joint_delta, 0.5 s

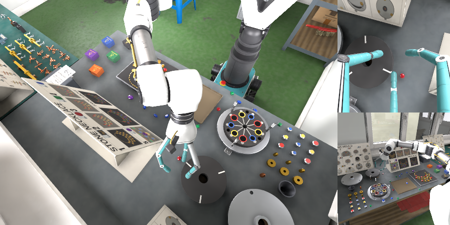R joints 105 23 -90 67 -98 66 -23, 810 6 79, 42 19 -89, -28 -90 -33, 59, tips 0 -35 199, 32 18 200, -31 18 199. Torso joints 187. Base. Camera 898 60 668, -37 -29 -88, -51 86 -7

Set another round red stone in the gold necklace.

R507476503446549596650470t500515498i482490496m516490497 B500500500
